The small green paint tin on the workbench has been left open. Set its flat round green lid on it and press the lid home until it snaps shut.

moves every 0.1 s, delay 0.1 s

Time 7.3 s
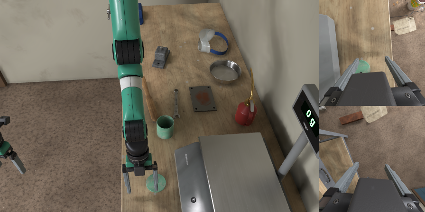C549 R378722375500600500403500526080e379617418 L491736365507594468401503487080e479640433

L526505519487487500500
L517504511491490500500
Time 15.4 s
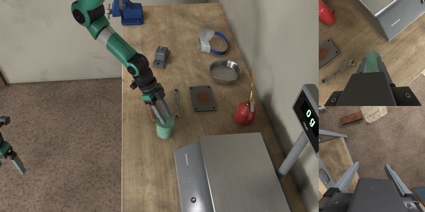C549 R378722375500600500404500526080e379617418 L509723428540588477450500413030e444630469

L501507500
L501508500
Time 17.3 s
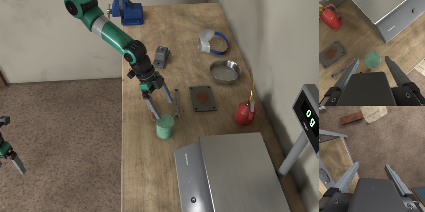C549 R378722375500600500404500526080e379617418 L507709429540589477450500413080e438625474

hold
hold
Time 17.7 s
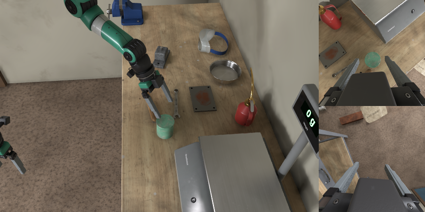C549 R378722375500600500404500526080e379617418 L507708429540588477450500413080e438625474

hold
hold
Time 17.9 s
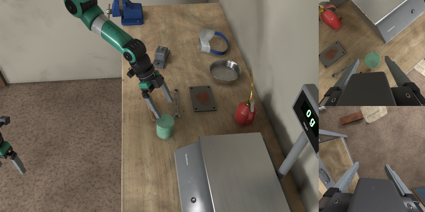C549 R378722375500600500404500526080e379617418 L507708429540588477450500413080e438625474

hold
hold
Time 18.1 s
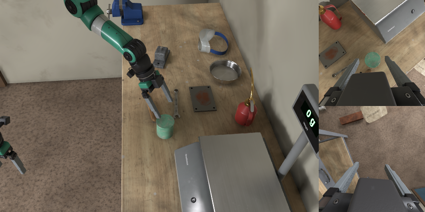C549 R378722375500600500404500526080e379617418 L507708429541588477450500413080e438625474

done
